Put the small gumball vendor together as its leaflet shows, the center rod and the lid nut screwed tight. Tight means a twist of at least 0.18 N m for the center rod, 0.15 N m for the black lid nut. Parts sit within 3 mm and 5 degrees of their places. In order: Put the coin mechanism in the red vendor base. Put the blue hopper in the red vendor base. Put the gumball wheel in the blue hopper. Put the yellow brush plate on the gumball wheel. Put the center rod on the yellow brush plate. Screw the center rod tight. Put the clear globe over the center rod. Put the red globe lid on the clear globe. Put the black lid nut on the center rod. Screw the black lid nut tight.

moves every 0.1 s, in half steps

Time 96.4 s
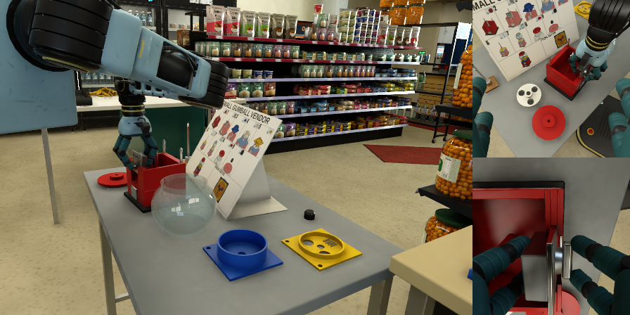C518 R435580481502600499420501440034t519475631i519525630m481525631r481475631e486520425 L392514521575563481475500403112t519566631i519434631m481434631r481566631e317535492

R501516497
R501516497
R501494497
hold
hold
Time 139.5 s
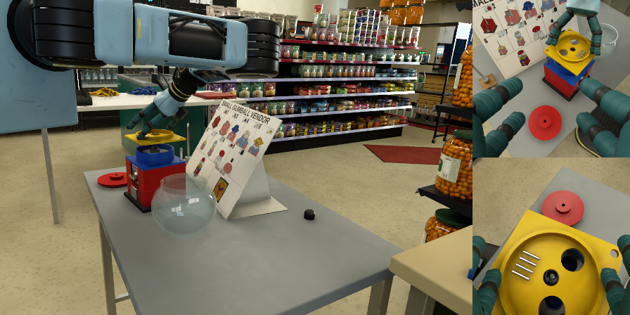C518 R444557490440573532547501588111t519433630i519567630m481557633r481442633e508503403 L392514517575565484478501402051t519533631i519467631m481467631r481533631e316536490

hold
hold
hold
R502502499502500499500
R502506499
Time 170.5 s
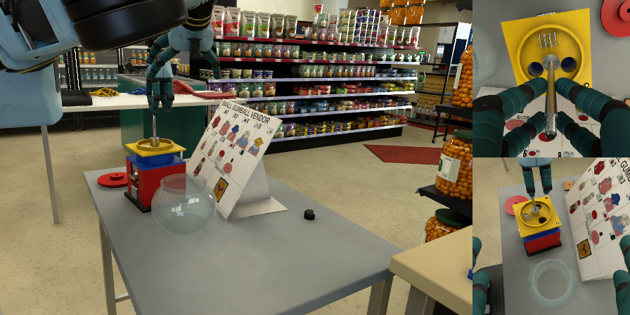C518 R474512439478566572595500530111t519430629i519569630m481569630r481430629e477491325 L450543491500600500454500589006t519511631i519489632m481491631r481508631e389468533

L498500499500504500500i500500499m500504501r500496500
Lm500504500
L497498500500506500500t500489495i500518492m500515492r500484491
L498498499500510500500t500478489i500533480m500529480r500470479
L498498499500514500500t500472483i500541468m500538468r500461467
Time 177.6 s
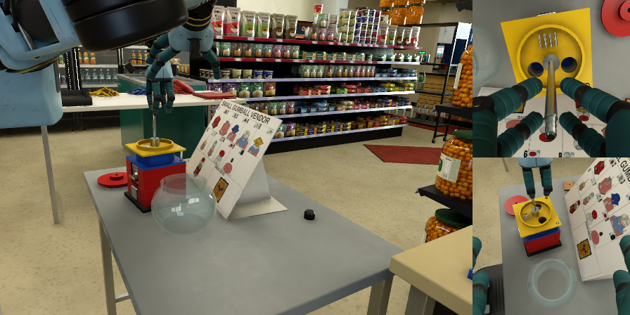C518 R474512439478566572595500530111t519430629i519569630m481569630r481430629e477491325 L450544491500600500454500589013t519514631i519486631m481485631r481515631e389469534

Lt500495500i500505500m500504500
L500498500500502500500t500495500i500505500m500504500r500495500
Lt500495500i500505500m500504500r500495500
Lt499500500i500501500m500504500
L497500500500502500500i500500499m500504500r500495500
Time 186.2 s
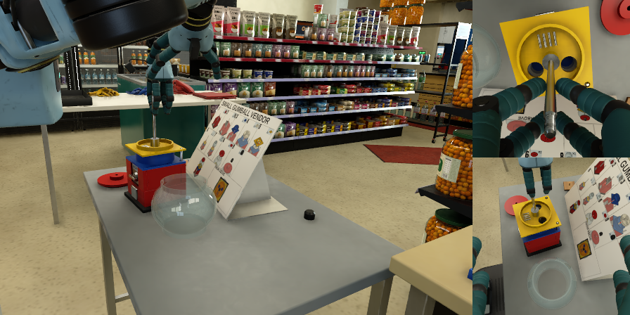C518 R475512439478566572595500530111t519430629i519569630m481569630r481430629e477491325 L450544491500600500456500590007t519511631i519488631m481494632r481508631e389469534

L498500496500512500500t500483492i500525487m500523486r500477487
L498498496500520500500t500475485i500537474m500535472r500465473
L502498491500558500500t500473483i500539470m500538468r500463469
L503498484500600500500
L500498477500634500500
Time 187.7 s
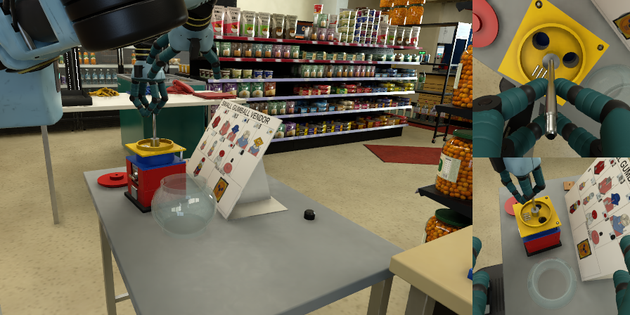C518 R475512439478566572595500530111t519430629i519569630m481569630r481430629e477491325 L443544484500600500588500453001t519508630i519491630m481496630r481505630e390477537

L478498518500654500500
L482498522500654500500e473518514
L487498526500654500500e476516511
L494498526500652500500e480514509
L499498527500652500500e482516509
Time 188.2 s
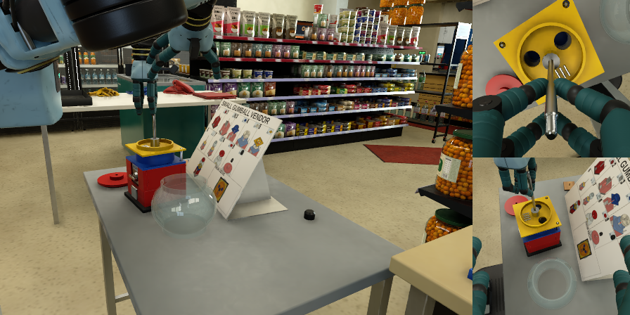C518 R474512439478566572595500530111t519430629i519569630m481569630r481430629e477491325 L441544489500600500500500400001t519508630i519491630m481496630r481505630e385481540

L504498527500652500500e489516507
L511498524500652500500e492512507
L516498521498652499500e500512503
L519498518498654499500e504512501
L521498512498654499500e511510499
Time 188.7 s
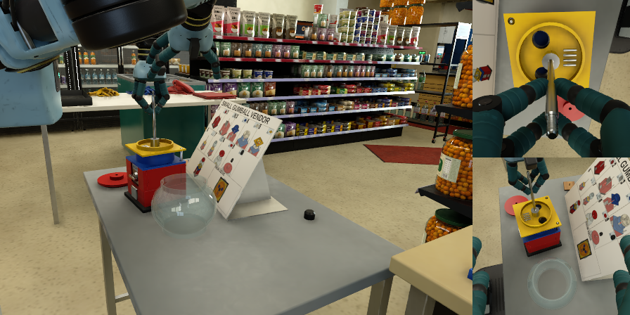C518 R474512439478566572595500530111t519430629i519569630m481569630r481430629e477491325 L443544493499600499412499453001t519508630i519491630m481496630r481505630e384484541

L523498506501654498500e517508498
L524498499501652498500e525506495
L522498495500644500500e524506496
L515498494500604500500
L508498493498558499500
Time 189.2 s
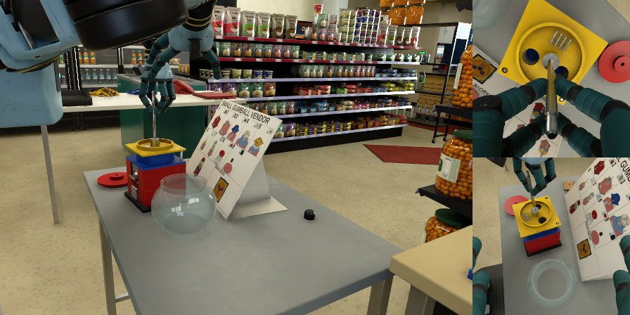C518 R475512439478566572595500530111t519430629i519569630m481569630r481430629e477491325 L448544493499600500411499545001t519508630i519491630m481496630r481505630e387486540

L501498496498522499500
Lt499477486i501536473m500534472r500466473
Lt499476485i501537471m500535470r500465472
Lt499477486i501536473m500535472r500466473
L494498501500474500500t500488494i500520489m500520488r500481489
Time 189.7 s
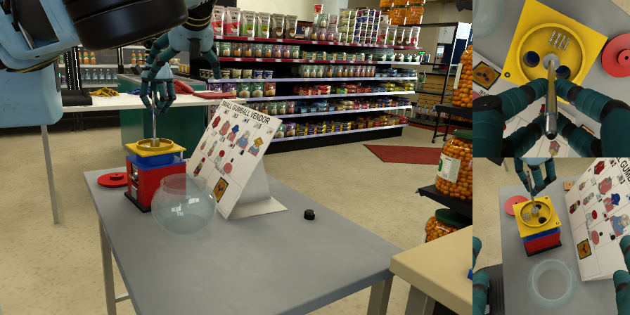C518 R474512439478566572595500530111t519430629i519569630m481569630r481430629e477491325 L448544493500600500413500549001t518508630i519491630m481496630r481505630e388486540

L486498504500428500500t501500500i500499500m500500501r500499500
L478498505500382500500t501502500i500498500m500498500r500502500
L475498503500356500500t500503500i500496500m500496500r500504500e480490502
L474498497500348500500t500506500i500494500m500491499r500507500e484488500
L473498491500346500500t500507500i500494500m500491500r500507500e488488498
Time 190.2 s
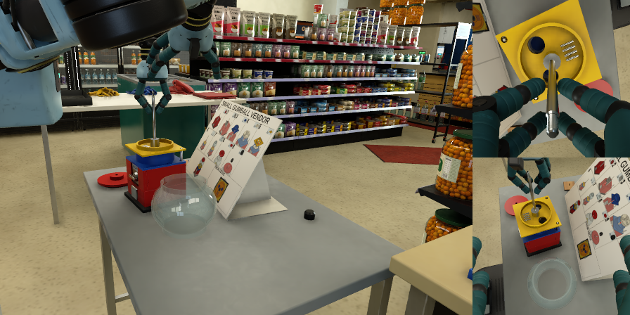C518 R474512439478566572595500530111t519430629i519569630m481569630r481430629e477491325 L444544494500600500405500468012t519514630i519486631m481489631r481511631e384485541

L476500486500344500500t500504500i500497500r500506500e494490498
L479500481500344500500t500501500e496486499
L484500479500344500500t500499501m500498500
L489500476499344502500
L493498474500344500500
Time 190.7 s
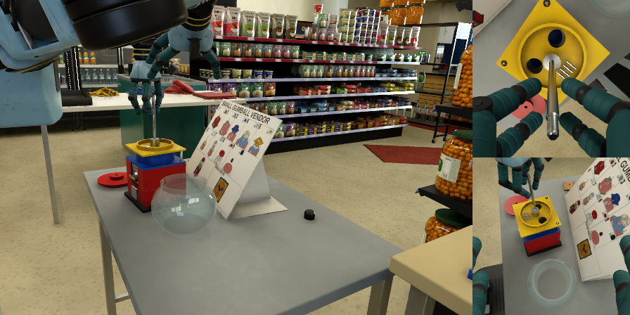C518 R474512439478566572595500530111t519430629i519569630m481569630r481430629e477491325 L441544490500600500485500401017t519516631i519484631m481484631r481516631e384483540

L499498473500344500500e520482491
L506498474500344500500e523476488
L512500476500344500500e527476486
L515500481500344500500e528480484
L520498485500344500500e524480486
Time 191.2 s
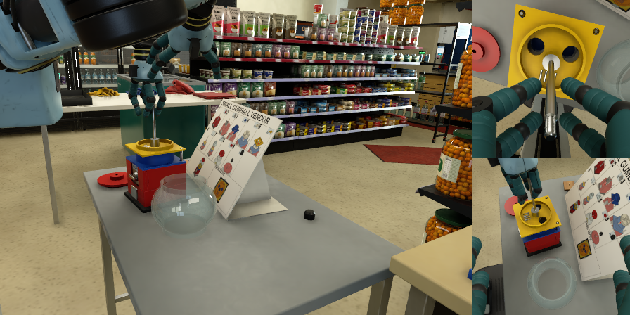C518 R475512439478566572595500530111t519430629i519569630m481569630r481430629e477491325 L443544485500600500582500442016t519516631i519484631m481484631r481516631e388479538

L520498491500344500500e523480485
L522498495500344500500e523482485
L523500500501346498500e517482488
L523500506501346498500e514482489
L520500511500344500500e508482491
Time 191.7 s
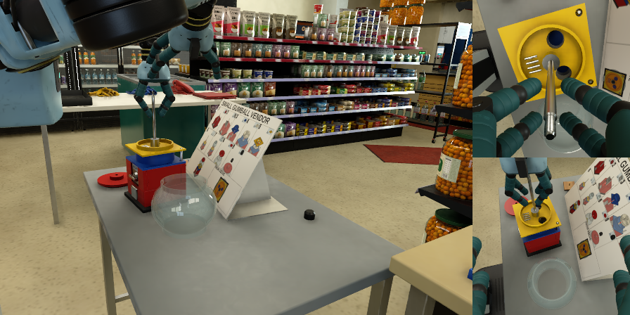C518 R475512439478566572595500530111t519430629i519569630m481569630r481430629e477491325 L448544485500600500589500546016t519516631i519484631m481484631r481516631e392475535

L517498517500344500500e501482493
L512498520500344500500e498484493
L510498523501344498500e494484495
L503500525500344500500e490484497
L496500525500344500500
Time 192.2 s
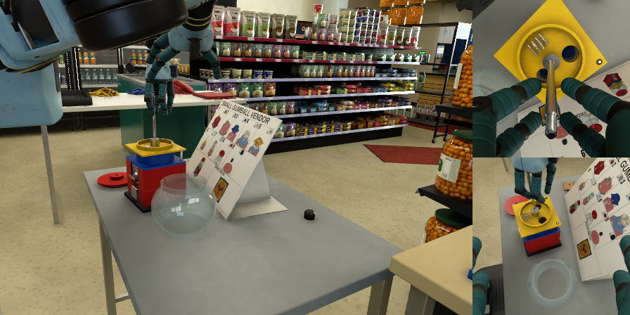C518 R475512439478566572595500530111t519430629i519569630m481569630r481430629e477491325 L451544489500600500499500600016t519516631i519484631m481484631r481516631e392471534

L494498521500372500500
L493498512500418500500
L495498506
hold
hold
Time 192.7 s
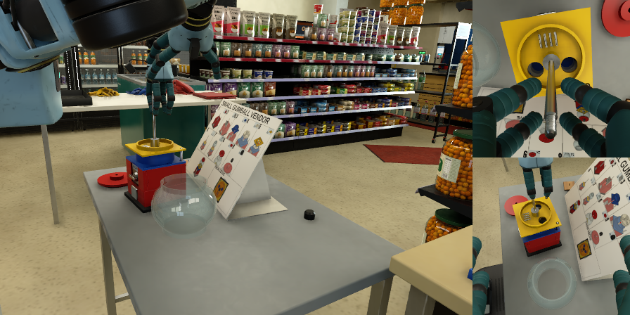C518 R475512439478566572595500530111t519430629i519569630m481569630r481430629e477491325 L450544491500600499454500589016t519516631i519484631m481484631r481516631e389470534

hold
Lt500495500i500504500m500504500r500496500
hold
Lt500495500i500504500m500504500
L498500499500502500500t500495500i500504500m500505500r500496500
Lt500495500i500504500
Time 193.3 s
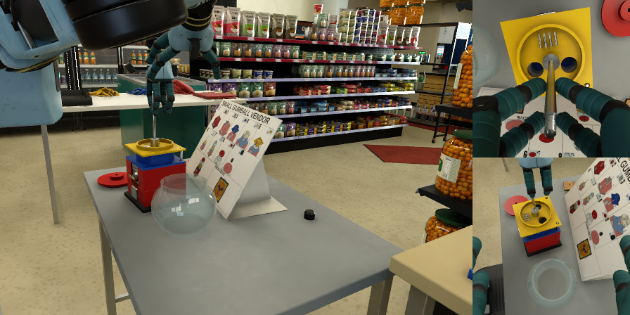C518 R474512439478566572595500530111t519430629i519569630m481569630r481430629e477491325 L450544491500600499454500589006t519510632i519488631m481489631r481511631e389470534

Lt500500499i500504500m500505500r500496500
L498500499500502500500t500500499i500499500m500505500r500496500
L498500499501504498500m500505500
L498500499501506498500r500496501
L498498499500508500500t500495498i500508497m500507497r500494497
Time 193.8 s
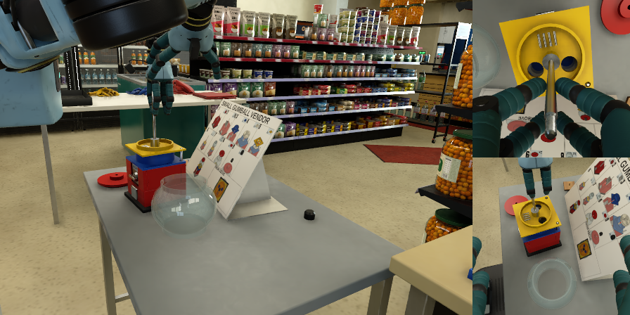C518 R474512439478566572595500530111t519430629i519569630m481569630r481430629e477491325 L450544491500600500457500590007t519511631i519488631m481494631r481508631e390470534

L498498499500512500500t500484492i500524488m500522486r500478487
L498498496500520500500t500475485i500536475m500535473r500466474
L500498490500558500500t500473482i500539470m500537468r500463469
L501498483500600500500t500474483r500464470
L499498476500634500500e517512498
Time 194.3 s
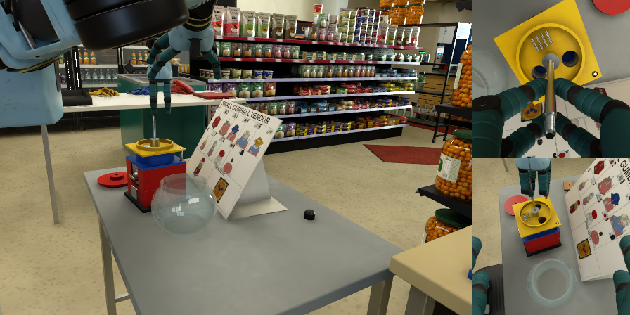C518 R475512439478566572595500530111t519430629i519569630m481569630r481430629e477491325 L451544489500600500492500600001t519508629i519491630m481496630r481505630e391471534

L494498475500648500500t499475484e516512500
L489498476500652500500m500536469e509510502
L484498479500652500500
L478498482500654500500
L474498487500652500500
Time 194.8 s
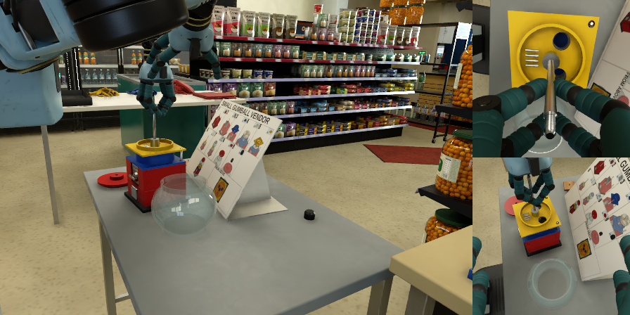C518 R475512439478566572595500530111t519430629i519569630m481569630r481430629e477491325 L449544485500600500584500555001t518508629i519491630m481496630r481505630e393474535

L473498491500652500500
L471498497500652500500e486516511
L472498503500654500500e483516512
L472498509500654500500e476514514
L475498515500654500500e476520514
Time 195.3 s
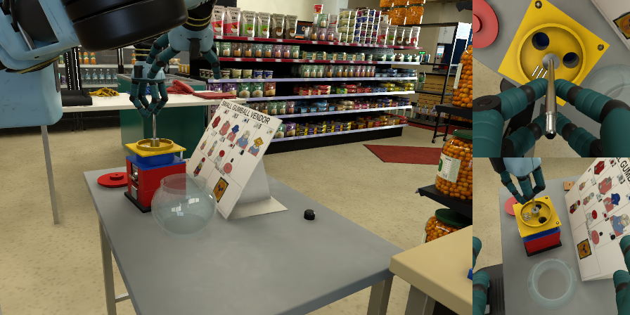C518 R474512439478566572595500530111t519430629i519569630m481569630r481430629e477491325 L443544484500600500588500452001t518508629i519491630m481496630r481505630e390478537

L479498519500652500500e473518514
L484498523500652500500
L487498526500652500500
L493498528500652500500
L499498527500652500500e482516509
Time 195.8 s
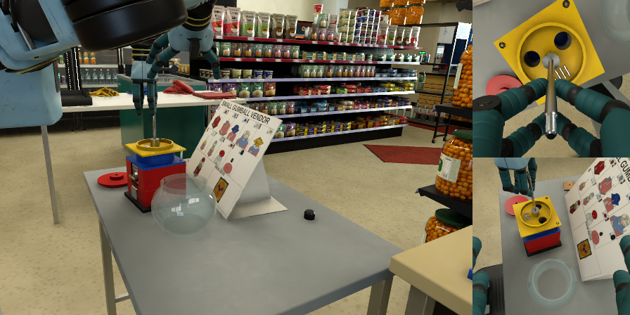C518 R474512439478566572595500530111t519430629i519569630m481569630r481430629e477491325 L441544489500600500499500400000t518508629i519491630m481496630r481505630e385482540

L504498527500652500500e488512506
L510498526500652500500e491508505
L515498523500654500500
L519498518498654499500
L523498513498652499500
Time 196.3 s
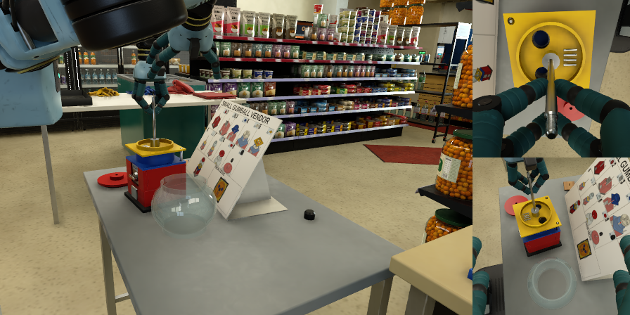C518 R474512439478566572595500530111t519430629i519569630m481569630r481430629e477491325 L443544493500600500411499454000t518508629i519491630m481496630r481505630e384485541

L523498506498652499500e514506499
L524498499500652500500e521500496
L522498495501646498500
L516498493500606500500
hold
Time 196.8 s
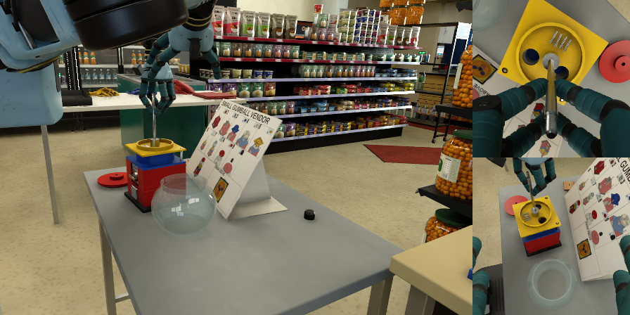C518 R475512439478566572595500530111t519430629i519569630m481569630r481430629e477491325 L448545493500600500411500545000t518508629i519491630m481496630r481505630e387486540

L501498496500522500500
hold
Lt501477487i499536473m500534473r500466474
Lt501482490i499531479m500529479r500472480
Lt500490495i499517491m500516491r500484491
L497498497500498500500t499500500i500501500m500501500r500499500
L493498497500482500500t499502500i500498500m500498500r500502500
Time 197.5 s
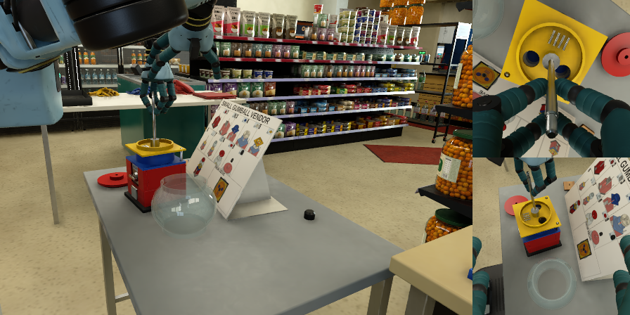C518 R475512439478566572595500530111t519430629i519569630m481569630r481430629e477491325 L448544493500600500413500550003t518509630i519491630m481495630r481506630e388486540

L489498494500460500500t500503500i500496500m500496500r500504500
L486500486504440498500t500510500i500490500m500487500r500512500
L486500473511430496500t500517500i500484500m500483500r500516500
L487502462521430496500t500512500i500488500
L495504455531432497500t500505500i500494500m500491500e572466465
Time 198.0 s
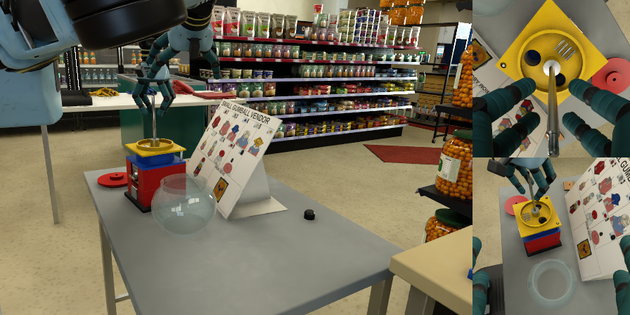C518 R474512439478566572595500530111t519430629i519569630m481569630r481430629e477491325 L446544490500600505401500515032t518525630i519477631m481479631r481521631e390485539

L500514462538430500500r500504500e593464449
L506526477547422505500e606470436
L505546497552414512500t500500501e609490429
L501562514556408520500e606512426
L495568522554410526500
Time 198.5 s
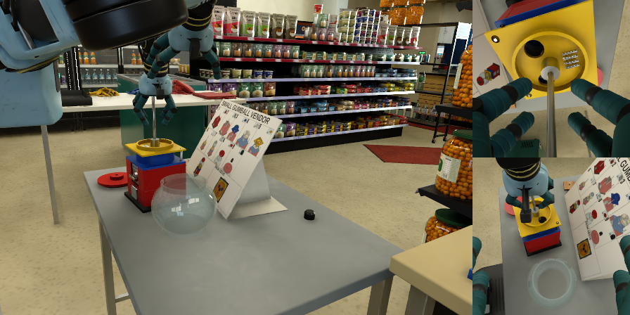C518 R475512439478566572595500530111t519430629i519569630m481569630r481430629e477491325 L447551486483593533409498459034t518525631i519475631m481475631r481525631e411480527

L490566522549416529500
L486556517537426527500e558530447
L484544513525438523500e540520460
L488530508516456515500
hold
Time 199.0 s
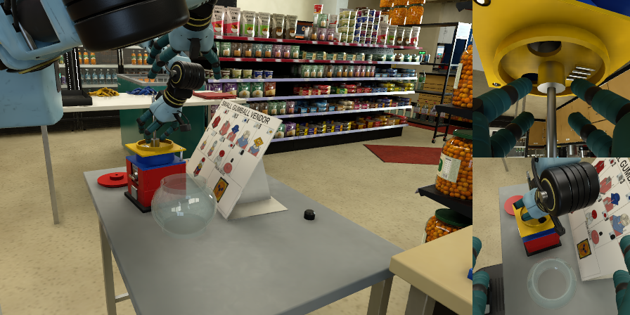C518 R475512439478566572595500530111t519430629i519569630m481569630r481430629e477491325 L444562490448576538441499419034t518525631i519475631m481475631r481525631e422486517

L495506503503490503500
hold
hold
hold
Lt501495500i500504500m500504500r500496500
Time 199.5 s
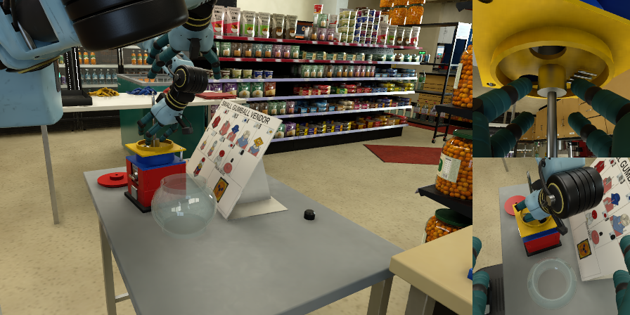C518 R475512439478566572595500530111t519430629i519569630m481569630r481430629e477491325 L444563490445575536444500417033t518525631i519475631m481475631r481525631e423487516

hold
Lt500495499i500504500m500504500
Lt500495499i500504500m500504500r500496500
Lt500495500i500504500m500504500r500496500
Lt500501500i500504500m500504500
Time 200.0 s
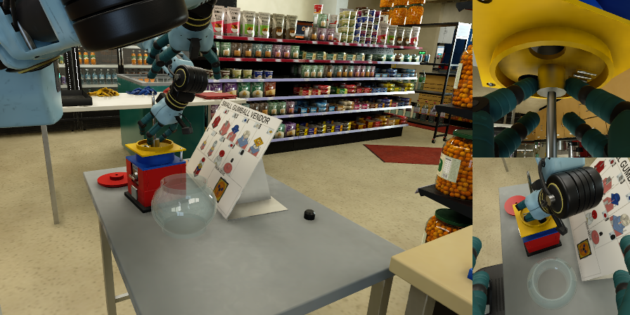C518 R475512439478566572595500530111t519430629i519569630m481569630r481430629e477491325 L444563490445575536444500417022t519519631i519481631m481482631r481519631e423487516

Li500499500m500504500r500496500
Li500499500m500504500r500496501
L497500500m500504500
Lm500504500r500496500
Lm500504500r500495500
